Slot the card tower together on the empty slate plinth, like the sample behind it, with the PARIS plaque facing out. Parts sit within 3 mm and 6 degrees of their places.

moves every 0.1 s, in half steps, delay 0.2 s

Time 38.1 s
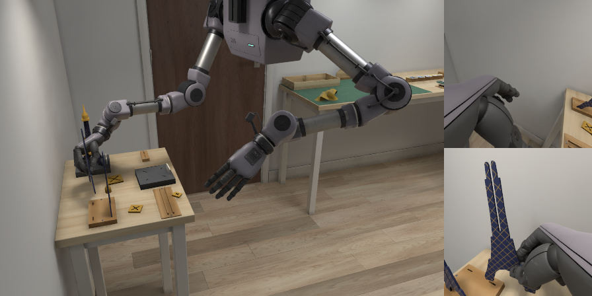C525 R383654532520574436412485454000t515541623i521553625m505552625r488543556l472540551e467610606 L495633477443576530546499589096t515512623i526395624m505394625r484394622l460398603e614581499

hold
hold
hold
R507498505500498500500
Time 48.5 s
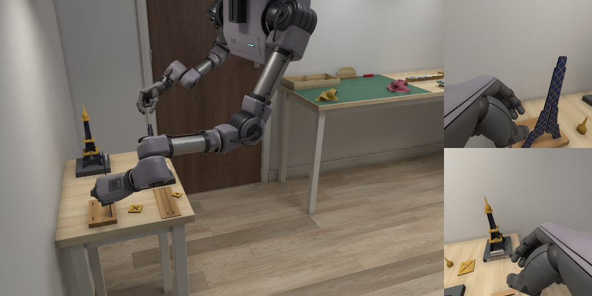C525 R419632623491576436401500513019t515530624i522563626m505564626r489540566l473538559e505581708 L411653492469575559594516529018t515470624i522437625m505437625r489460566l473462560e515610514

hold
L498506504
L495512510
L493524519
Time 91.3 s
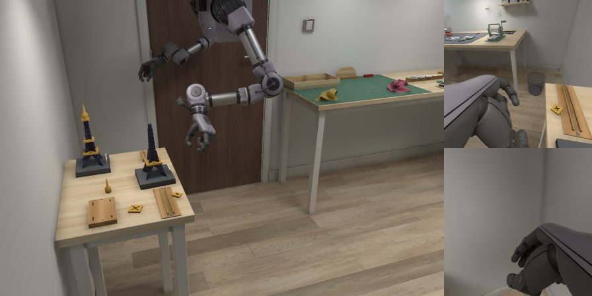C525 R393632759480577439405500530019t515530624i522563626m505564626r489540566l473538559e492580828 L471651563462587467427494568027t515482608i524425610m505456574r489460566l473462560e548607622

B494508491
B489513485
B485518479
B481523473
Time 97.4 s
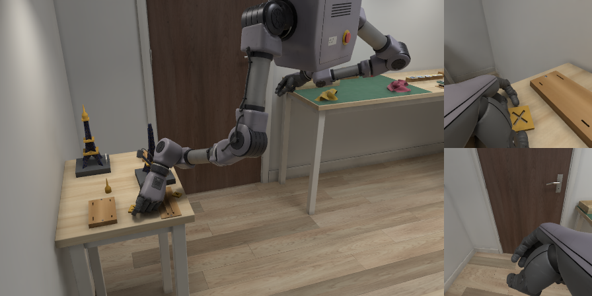C525 R568632684437576488481500598019t515530624i522563626m505564626r489540566l473538559e675580631 L425681510447585500490493599027t515483609i524425610m505456574r489460566l473462560e516615499

hold
Lt500495500i500503500
Lt500493500i500505500
hold
Li500505500
Lt500500499i500502499r500500499l500500499
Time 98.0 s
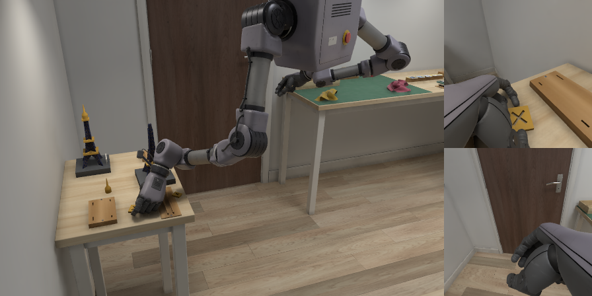C525 R568632684437576488481500598019t515530624i522563626m505564626r489540566l473538559e675580631 L424681510447585500490493599022t516479609i523427610m505456574r489460566l473462560e516615499

Lt500498499i500504499m500500497r500500497l500500498
Ll500500497
Lt501496499i500504499m500500497r500500497
Li500504499m500500497r500500497l500500498
Lt501496499m500500497l500500498
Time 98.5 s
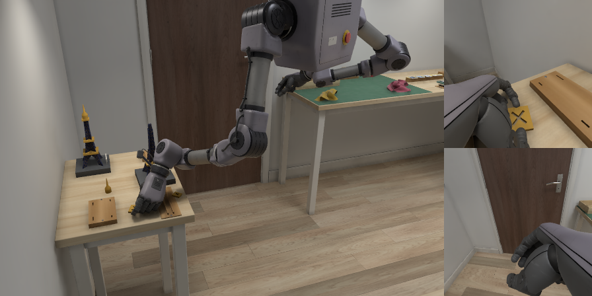C525 R568632684437576488481500598019t515530624i522563626m505564626r489540566l473538559e675580631 L424681510447585500490493599021t515478608i523429610m505456572r489460564l473462557e516615499

Lt500496499m500500497r500499498
L499496501r500499498l500499498
L500490500
L500478500t501495499i500505498m500500499
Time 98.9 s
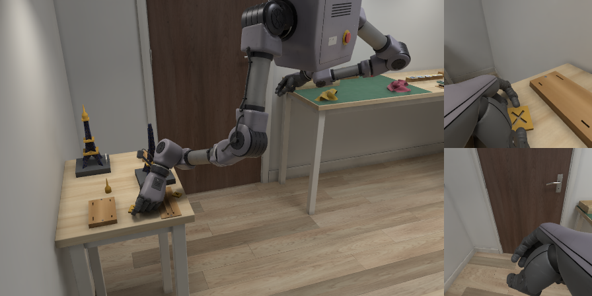C525 R568632684437576488481500598019t515530624i522563626m505564626r489540566l473538559e675580631 L424681510447585500490493599020t515478608i523429610m505456568r488459561l473462555e516615499

L500464500m500499498r500500499l500499499
L500462500t501497499i500503499
L500472500
L500482500
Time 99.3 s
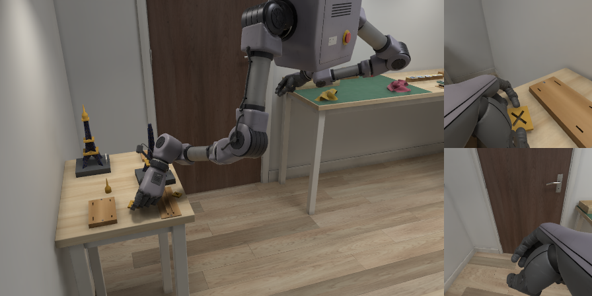C525 R568632684437576487481500598019t515530624i522563626m505564626r489540566l473538559e675580631 L424675510447584500490493599020t515478608i523429609m505456566r488459559l473461554e515614497

Lm500501501
hold
hold
L501494504500504500500
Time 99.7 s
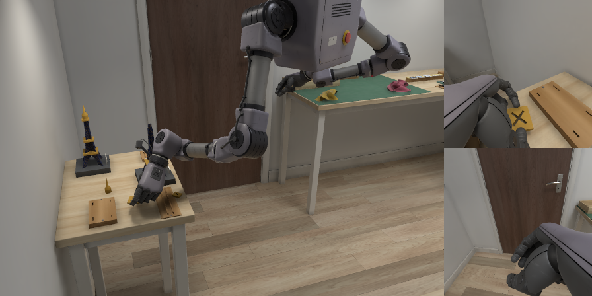C525 R568632684437577487481500598019t515530624i522563626m505564626r489540566l473538559e675580631 L424672510447585500490493599020t516478608i523429610m505456566r488459559l472461553e515613494

L504484510500508500500
L509472519500512500500
L513458529501518499500
L516444539501526499500
L520432546500534500500
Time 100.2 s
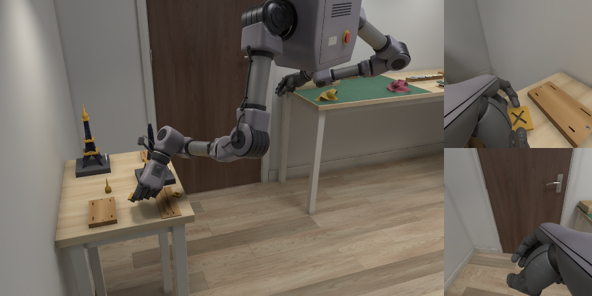C525 R568632684437576487481500598019t515530624i522563626m505564626r489540566l473538559e675580631 L425668513447585503496493600020t516478608i523429610m505456567r488459559l472461553e517612493

L522426551500536500500i500504499r500500501
L523424552500536500500t500496499r500499500
L523420555500538500500t500495499i499505498m500499498r500499499l500500499
L523424555500538500500r500499498
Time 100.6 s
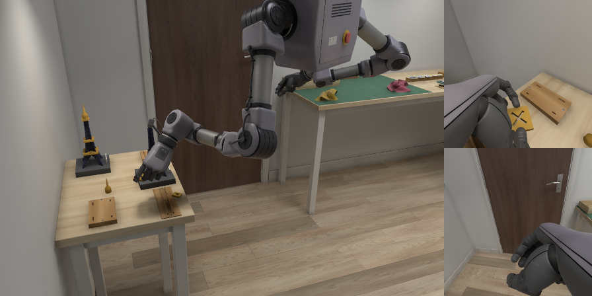C525 R568632684437577487481500598019t515530624i522563626m505564626r489540566l473538559e675580631 L430654523449585515518493598020t516478608i523429610m505456567r488459559l472461553e521611488

L523422555500538500500t501494499i500506498m500499497r500499498l500499498
L520422555500538500500t501493498i499507497
L516426556501538499500r500500499
L510434556501538499500m500500499r500500499
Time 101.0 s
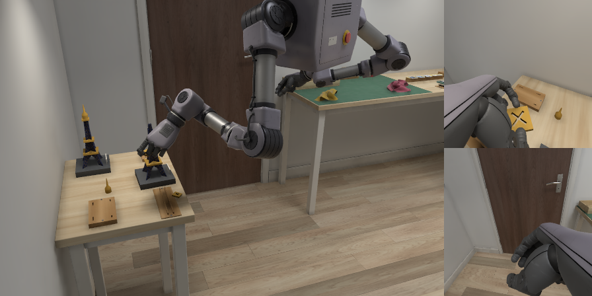C525 R568632684437577488481500598019t515530624i522563626m505564626r489540566l473538559e675580631 L435637535456585528545494589021t515478608i523430610m505455564r488457557l472460552e525610487

L500448557500538500500t501494499i499506498
L492460556500538500500t501496499i500504499
L484472557501536499500t501497499m500500502r500501501l500501501
L476480554501536499500i500503499r500501502l500501502
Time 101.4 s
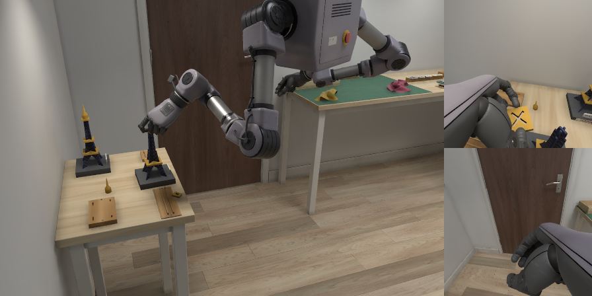C525 R568632684437576488481500598019t515530624i522563626m505564626r489540566l473538559e675580631 L438623547466585539568493573021t515478609i523430609m505455563r488457556l472460551e523612490

L477488546500530500500m500501503r500501503
L481490536500524500500t501496499i500504499
L489494526500516500500i500503499
L494496514500510500500
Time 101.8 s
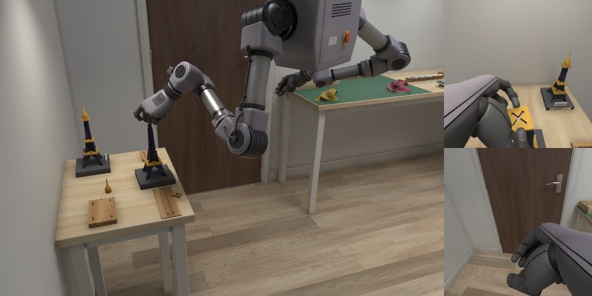C525 R568632684437576488481500598019t515530624i522563626m505564626r489540566l473538559e675580631 L434618559477586547584493553021t515478608i523430610m505455565r488458558l472461553e514612493

L497500506
L499500501m500500501
hold
hold
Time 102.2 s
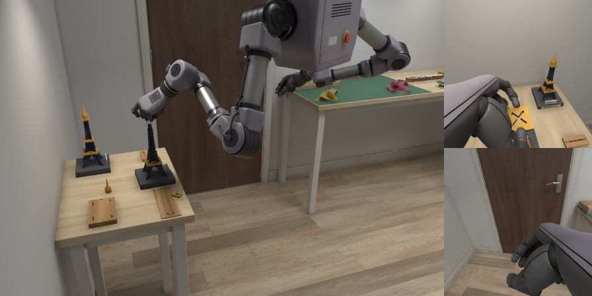C525 R568632684437576488481500598019t515530624i522563626m505564626r489540566l473538559e675580631 L432618563482586548589493546020t516478608i523430610m505456566r488458559l472461553e511612494

L500504500
L500510500
L501518499501498499500
L502524496
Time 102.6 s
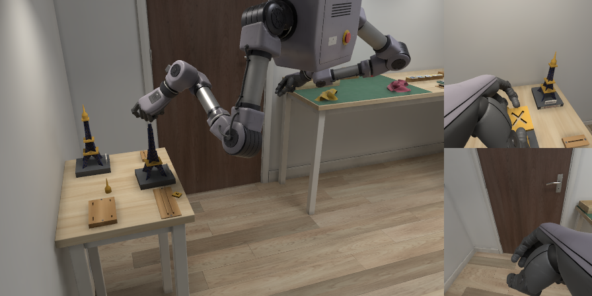C525 R568632684437576488481500598019t515530624i522563626m505564626r489540566l473538559e675580631 L432618563482586548588493546020t516478608i523430610m505456567r488458559l472461553e511612494

L500522497
L500516500
L500510500501500501500
L500510500
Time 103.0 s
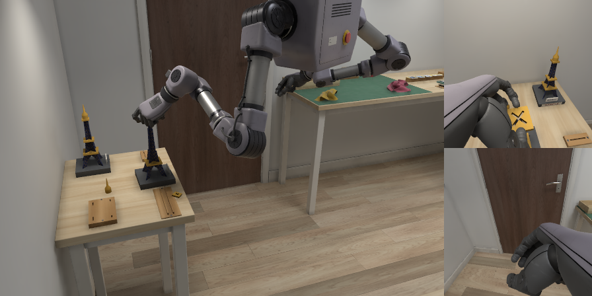C525 R568632684437577487481500598019t515530624i522563626m505564626r489540566l473538559e675580631 L432623562482585549588492547020t516478608i523430610m505456567r488458559l472461553e514612494

hold
L500504500
hold
hold
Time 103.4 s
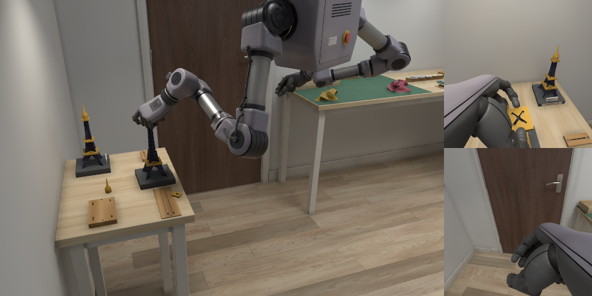C525 R568632684437577488481500598019t515530624i522563626m505564626r489540566l473538559e675580631 L432624563481585549588492547020t516478608i523430610m505456567r488458559l472461553e515613494

hold
L500506500
L500510500
L500522500t500496499i500504498
L500534500i500505498m500500499
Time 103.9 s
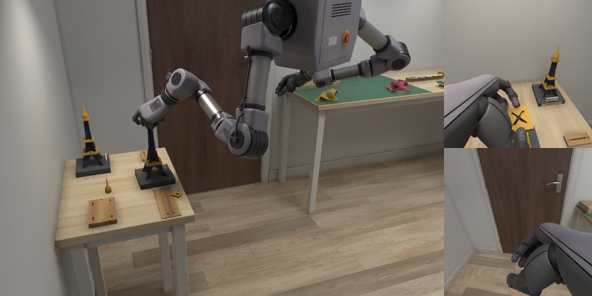C525 R568632684437576488481500598019t515530624i522563626m505564626r489540566l473538559e675580631 L432625562481585549588492547020t516478608i523430610m505456567r488458559l472461553e516613494

L501548501t500495499m500500498r500500499
L501560501t500494499i500505499r500499498l500500499
L501570501t500493499i499506499m500499498l500499498
L500570500t500492499i499507498m500499498r500499498
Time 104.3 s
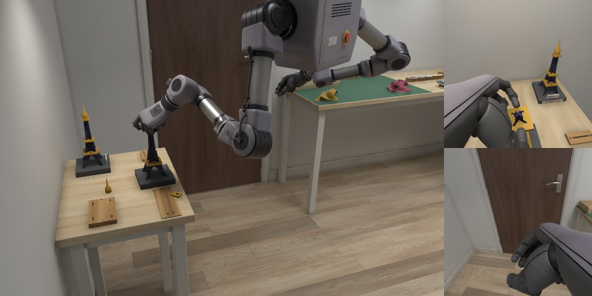C525 R568632684437576488481500598019t515530624i522563626m505564626r489540566l473538559e675580631 L432631562481585549588492547021t516479608i523430609m505456566r488458559l472461553e519614495

L501560499
L501550499
L501538501m500500499
L501526501
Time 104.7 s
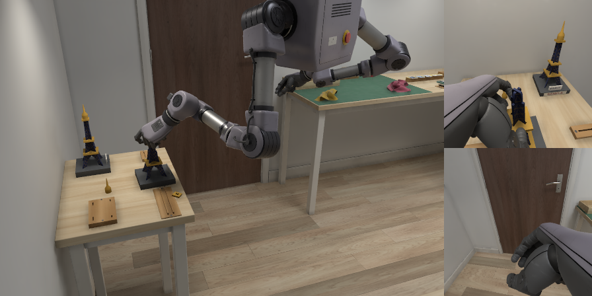C525 R568632684437576488481500598019t515530624i522563626m505564626r489540566l473538559e675580631 L432644563481585549588492547021t515478608i523430610m505455564r488457556l472460551e525615497

L501516501
L500510500
hold
hold
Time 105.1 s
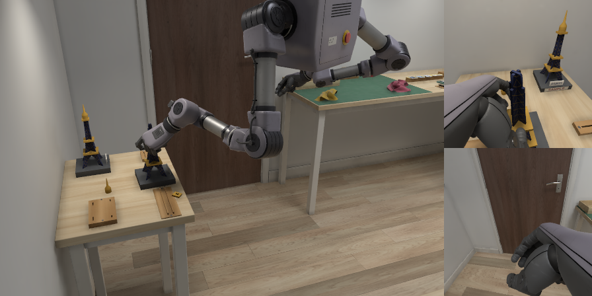C525 R568632684437576488481500598019t515530624i522563626m505564626r489540566l473538559e675580631 L432650563481585549588492547021t515478609i523430610m505455563r488457556l472460551e527616499

Lt501495498i500505498
Lt500498500i500502500
L500502500t500501500i500499500
L500500500
Lt500501500i500498500
L499498501t500502500
Lt500504501i500497500
Lt500503500i500497500m500500501r500500501l500500501
Lt500501500m500501505r500502505l500501504
Lm500500506r500501505l500501504
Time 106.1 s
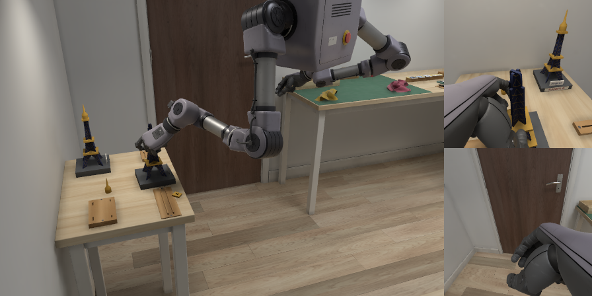C525 R568632684437576488481500598019t515530624i522563626m505564626r489540566l473538559e675580631 L432650563481585549588492547025t515481609i523428609m505455563r488457556l472460551e527616499

Lm500500506r500501505l500501504
L501496499m500500506r500501505l500501504
L503488494m500501505
L505478487r500501503l500501503
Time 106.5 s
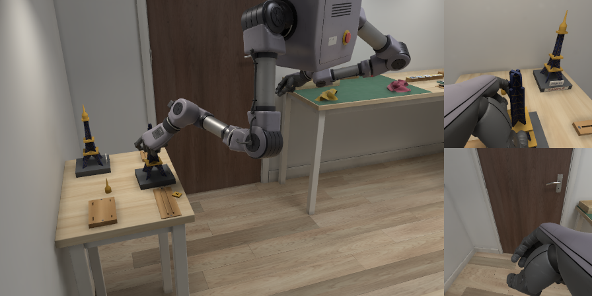C525 R568632684437576488481500598019t515530624i522563626m505564626r489540566l473538559e675580631 L432649563481585549588492547027t515482609i523425609m505456569r488458561l473461555e527616499

L507470481m500500502
L511464474500498500500t501500499m500500501
L517464468500494500500
L523476466501488501500
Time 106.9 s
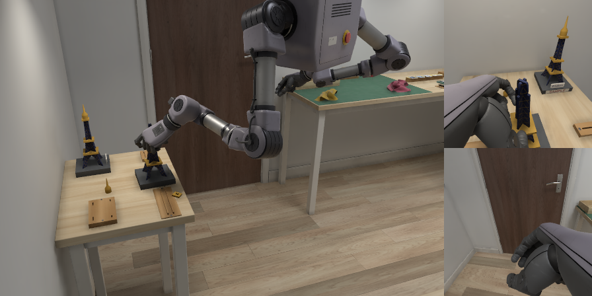C525 R568632684437576487481500598019t515530624i522563626m505564626r489540566l473538559e675580631 L433645560481585549588492547026t515482609i523425609m505457574r489460566l473462559e526614494

L527496465500482503500
L536518465501474504500
L540536467501468504500
L544548465500464506500
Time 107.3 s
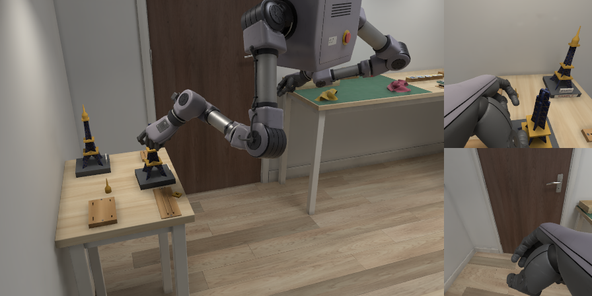C525 R568632684437576487481500598019t515530624i522563626m505564626r489540566l473538559e675580631 L438640553476585548584493554026t516482608i523425609m505456574r489460566l473462560e528610486

L543550467501464507500
L544554465501462507500
L543554464501462507500
L541552465501462507500
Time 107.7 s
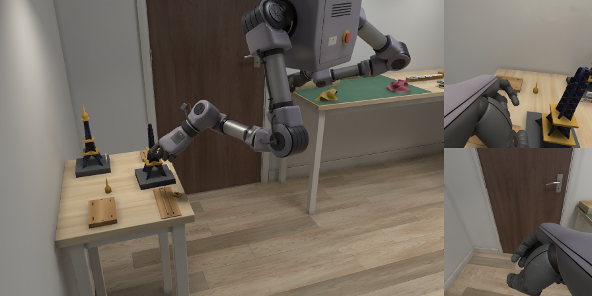C525 R568632684437577488481500598019t515530624i522563626m505564626r489540566l473538559e675580631 L446649545461583540567496574026t516482608i523425609m505456574r489460566l473462560e546611493

L541552465500464506500
L543552467501464504500
L540548469503464506500
L534542472501468504500
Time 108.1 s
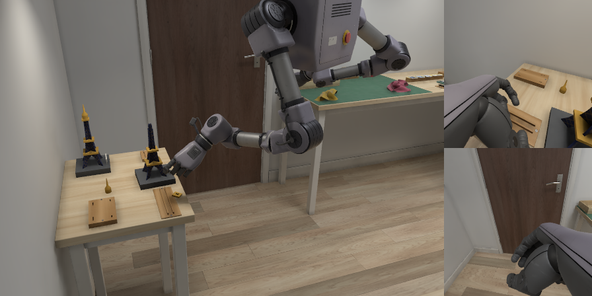C525 R568632684437577488481500598019t515530624i522563626m505564626r489540566l473538559e675580631 L455661537447580528544498590026t516482608i523425609m505456574r489460566l473462560e557610499

L525532480500476503500
L518522487500484503500
L510514491500490503500
L504508496
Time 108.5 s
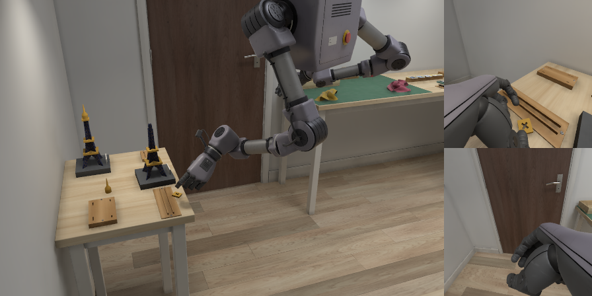C525 R568632684437577488481500598019t515530624i522563626m505564626r489540566l473538559e675580631 L462669531440578516523498597026t516482608i523425609m505456574r489460566l473462560e560610504

hold
L500500500
hold
Lt500497500i500502500
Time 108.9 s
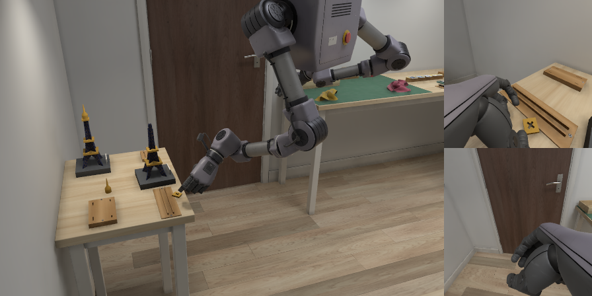C525 R568632684437576488481500598019t515530624i522563626m505564626r489540566l473538559e675580631 L463671529438577513519499598026t516482608i523425609m505456574r489460566l473462560e561611505

L496504501500500497500t500495500i500505500
L489512502
L480522505499498496500i500502500m500500499l500500499
L474530504496498493500t500501500i500501500m500500501l500501500
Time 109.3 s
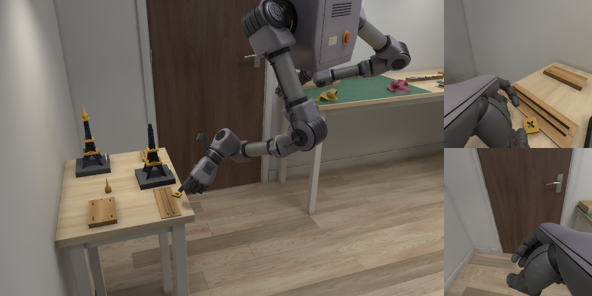C525 R568632684437577488481500598019t515530624i522563626m505564626r489540566l473538559e675580631 L463672529439578513519498598023t516480608i523427609m505456574r489460566l473462560e560611504

L474530507496500493500t500500501m500500501
L478526506t500499500i500503499m500500499
L487518504500500497500t499500500i500501500m500500499
L494510500t500499500
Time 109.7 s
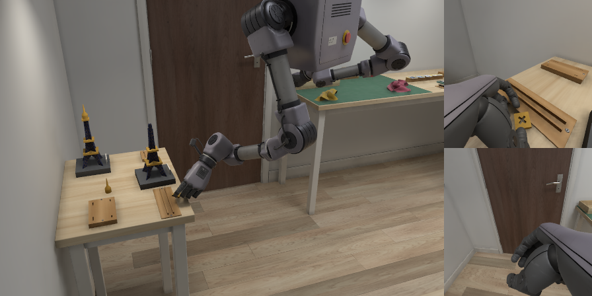C525 R568632684437576488481500598019t515530624i522563626m505564626r489540566l473538559e675580631 L458678531442581511518500598019t516478609i523430609m505457575r489460566l473463560e553614507

Li500499501m500500501l500499500
L500500500
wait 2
Lt500497500i500504500
Lt500495500i500505500
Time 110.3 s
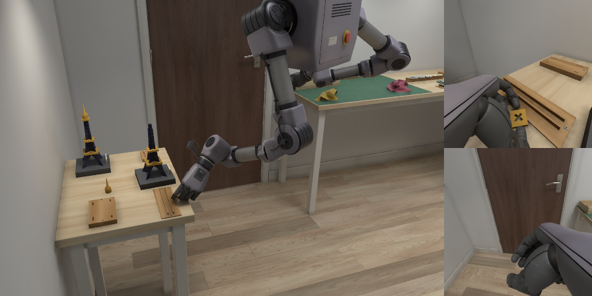C525 R568632684437576488481500598019t515530624i522563626m505564626r489540566l473538559e675580631 L456680531443581511518499598018t516476609i523431610m505456575r489460566l473462560e551615507

Li500505500
Li500505500
Lt500501499i500502499m500500499
Lt500499498i500504497m500500498r500500498l500500498
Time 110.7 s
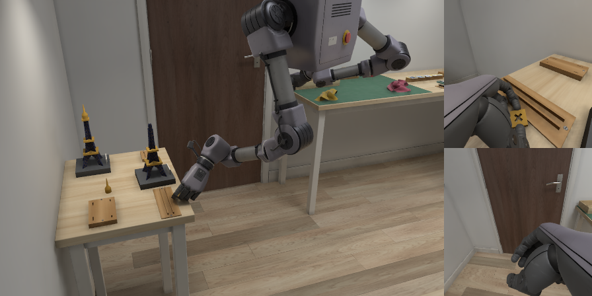C525 R568632684437576488481500598019t515530624i522563626m505564626r489540566l473538559e675580631 L456680531443581511518499598012t516473609i523435610m505456575r489460566l473462560e551615507

Lt501495498i500505497m500500497r500500497
Lm500500497l500500497
Lt501493498i500506498m500500497r500500497
Lm500500497r500500497l500500498
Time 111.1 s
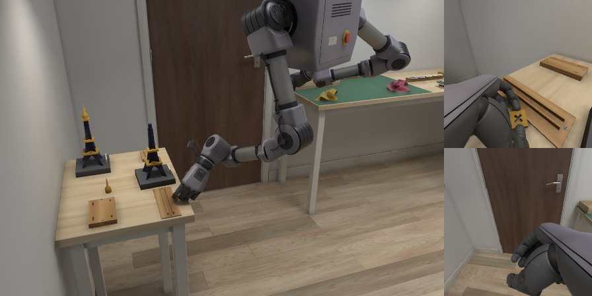C525 R568632684437576488481500598019t515530624i522563626m505564626r489540566l473538559e675580631 L457680531443581511518499598012t516474608i522437609m505456572r489460564l473462558e551615507

Lm500500497l500500498
Lm500500497r500500497l500500498
hold
L500496500m500500497r500499497l500499498
L500488500
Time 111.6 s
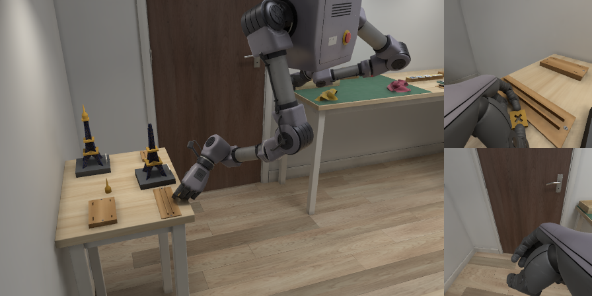C525 R568632684437576488481500598019t515530624i522563626m505564626r489540566l473538559e675580631 L457680531443581511518499598012t516473608i522437609m505456568r489460560l473462555e551615507

L500478500i499507497m500500497r500499498l500499498
L500464500t500495499i499505499m500499498r500499499l500499498
L500462500t500497499i500503499m500499499r500499500l500499499
L499472499m500500501r500499501l500500501
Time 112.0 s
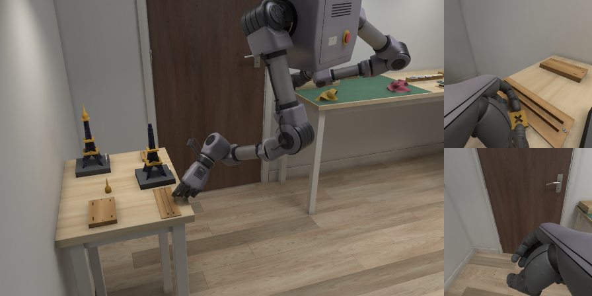C525 R568632684437576488481500598019t515530624i522563626m505564626r489540566l473538559e675580631 L457678531443581511518499598011t516473608i522437609m505456565r488459557l473461553e552615507

L499484501m500500502r500500502
Lm500500502
L500498500
hold
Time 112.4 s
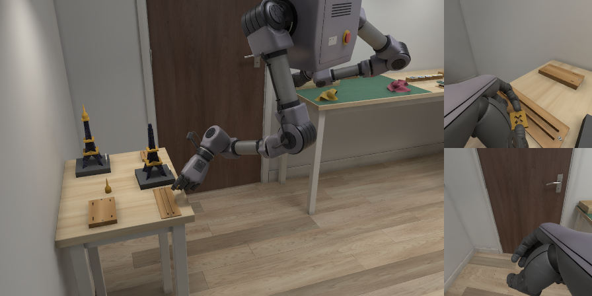C525 R568632684437576487481500598019t515530624i522563626m505564626r489540566l473538559e675580631 L456671531443581511518499598011t515473608i522437610m505456565r488458557l472461553e553614506

hold
L498492504500502500500
L497480508500508500500
L494462514500514497500
L492446518500520494500
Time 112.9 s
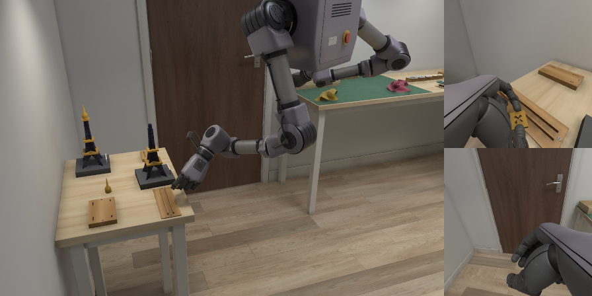C525 R568632684437577488481500598019t515530624i522563626m505564626r489540566l473538559e675580631 L456670531443581511518499598012t515473608i522437610m505456566r488458558l472461553e553614506

L487426528500526494500
L484410533500532494500
L483404537500534494500
L481398539499536493500
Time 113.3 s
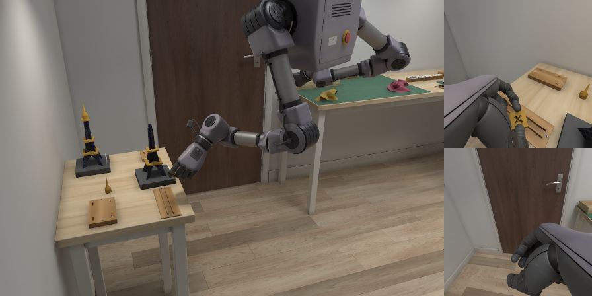C525 R568632684437576487481500598019t515530624i522563626m505564626r489540566l473538559e675580631 L455659535448583519532498595012t515473608i522437610m505456566r488458558l472461553e555613504

L481400539499538493500
L480404540500538494500
L470416541500536494500
L460426545499538493500
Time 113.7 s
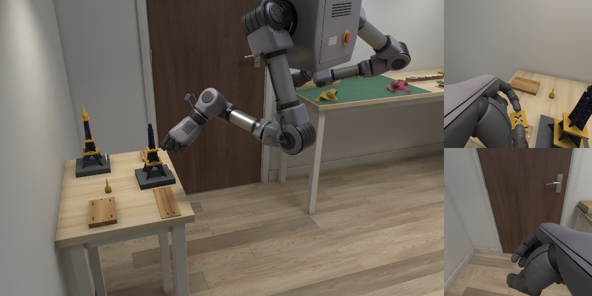C525 R568632684437576488481500598019t515530624i522563626m505564626r489540566l473538559e675580631 L451637544459585532556496583012t515473608i522437610m505456566r488458558l472461553e551614504

L447444546499536493500
L440458547499534493500
L441474540500530494500
L449486533500524497500t501496499i499504498m500500501r500500501l500500501
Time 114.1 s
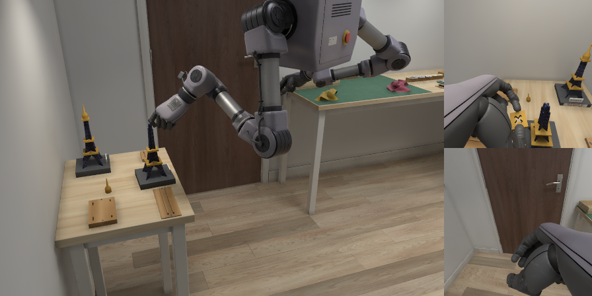C525 R568632684437576487481500598019t515530624i522563626m505564626r489540566l473538559e675580631 L444622554473587541576493564012t515473608i522437610m505456566r488458558l472461553e530617503

L464492522500516497500t501495499m500501500r500501500
L478496514500510497500t501496499m500500499r500500499l500500499
L490498507t501497499i500503499l500500499
Lm500499500r500499500
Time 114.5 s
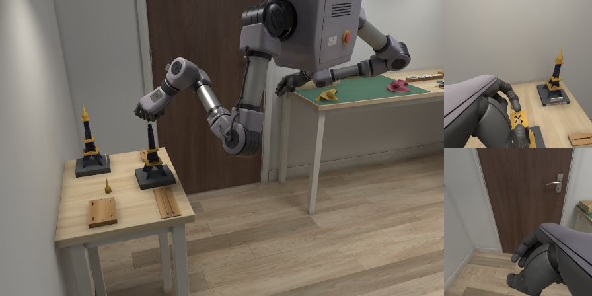C525 R568632684437576487481500598019t515530624i522563626m505564626r489540566l473538559e675580631 L433618562484588544586491549011t515473608i522437610m505456566r488458559l472461554e510614498

Lm500500501r500500501l500500501
hold
hold
L500506500
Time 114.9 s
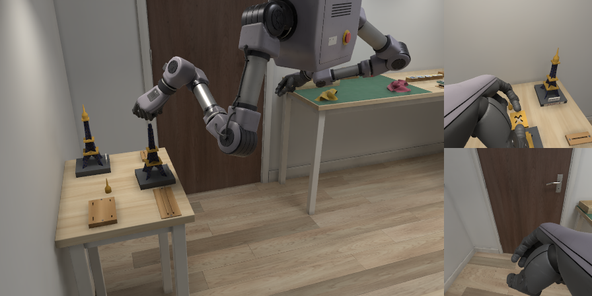C525 R568632684437577488481500598019t515530624i522563626m505564626r489540566l473538559e675580631 L432617562485588545587490548012t515473609i522437610m505455565r488458558l472461553e508613498

L500512500
L500518500500502500500
L501522499
L501522499
